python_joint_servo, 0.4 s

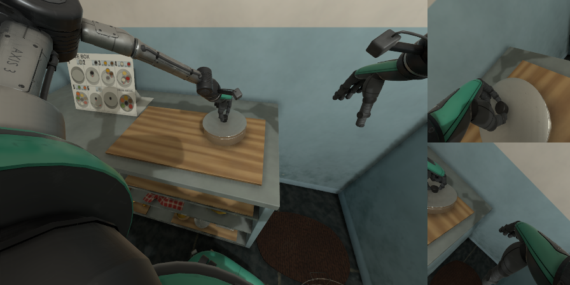R joints 101 39 -84 93 -104 67 -148, 581 -80 255, 0 0 -100, 91 42 0, 96, tips 15 -12 123, 21 106 124, 4 106 125, -13 107 122, -28 104 102. L joints -48 137 26 97 75 -26 63, 586 287 98, 0 0 -100, -100 0 0, 14, tips 14 -27 124, 15 -67 126, 7 -45 63, -10 -43 56, -22 -42 51. Torso joints 271. Base. Camera 114 42 505, 57 37 -73, 50 -86 -5
right.servo_j([1.755, 0.688, -1.459, 1.629, -1.819, 1.176, -2.579])
right.gripper.move(0.096)
right.move_thumb(0.015, -0.012, 0.123)
right.move_index(0.021, 0.106, 0.124)
right.move_middle(0.004, 0.106, 0.125)
right.move_ring(-0.013, 0.107, 0.122)
right.move_little(-0.028, 0.104, 0.102)
left.servo_j([-0.846, 2.387, 0.449, 1.685, 1.304, -0.454, 1.105])
left.gripper.move(0.014)
left.move_thumb(0.014, -0.027, 0.124)
left.move_index(0.015, -0.067, 0.126)
left.move_middle(0.007, -0.045, 0.063)
left.move_ring(-0.010, -0.043, 0.056)
left.move_little(-0.022, -0.042, 0.051)
torso.move(0.271)
base.move(0.000, 0.000, 0.000)

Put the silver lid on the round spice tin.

right.servo_j([1.755, 0.688, -1.459, 1.630, -1.819, 1.176, -2.578])
left.servo_j([-0.800, 2.378, 0.449, 1.698, 1.369, -0.479, 1.043])
left.gripper.move(0.021)
left.move_thumb(0.014, -0.020, 0.124)
left.move_index(0.015, -0.074, 0.125)
left.move_middle(0.007, -0.044, 0.064)
left.move_ring(-0.010, -0.042, 0.058)
left.move_little(-0.021, -0.041, 0.052)
